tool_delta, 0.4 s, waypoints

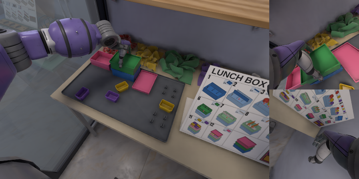R 327 284 -8, -9 56 -83, 68 64 36, 46, tips 15 16 124, 21 78 125, 4 78 125, -12 79 122. L -48 452 529, 1 100 0, -41 1 -91, 66, tips 15 9 124, 15 -101 125, 6 -45 63, -10 -43 56. Base. Head 24 54. Camera 566, 0 81 59, 100 0 0

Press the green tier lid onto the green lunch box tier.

R500501499500500500499t500500501i500500500m500500500r500500500 L500501512499500500485t502464502i501531503m500500500r500499500 B500500500 E500500
